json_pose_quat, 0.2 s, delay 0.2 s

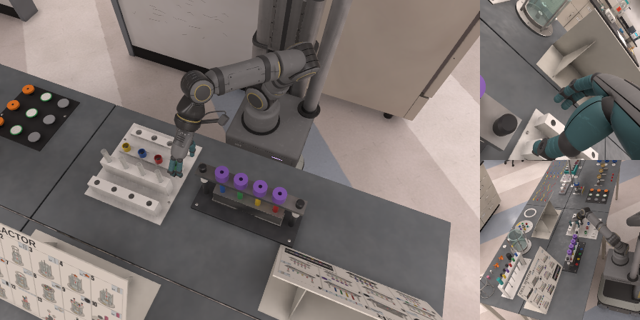R 468 -82 206, -1 -3 -100, 99 -11 0, 55, tips 13 6 105, 20 73 105, 5 73 105. Base. Camera 830 205 990, -47 -17 -86, -38 93 2
{"arm": {"position": [0.468, -0.082, 0.206], "rotation": [0.007, 0.744, 0.668, -0.011], "gripper": 0.055, "thumb": [0.013, 0.006, 0.105], "index": [0.020, 0.073, 0.105], "middle": [0.005, 0.073, 0.105]}, "base": [0.000, 0.000, 0.000]}

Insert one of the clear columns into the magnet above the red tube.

{"arm": {"position": [0.485, -0.168, 0.153], "rotation": [0.000, 0.782, 0.623, -0.001], "thumb": [0.013, 0.005, 0.104]}}
